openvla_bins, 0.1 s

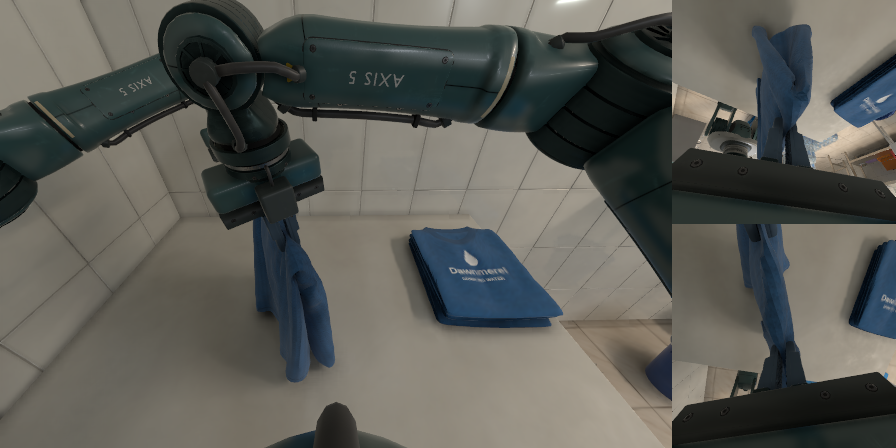R -67 20 326, 7 67 74, 87 -40 28, 7. L -123 -56 425, 31 89 32, 88 -40 27, 6. Base. Head 0 36. Camera 1348, 0 -81 -59

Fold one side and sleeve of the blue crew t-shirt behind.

130 125 127 130 126 124 17 129 126 126 129 126 124 11 128 128 128 128 128
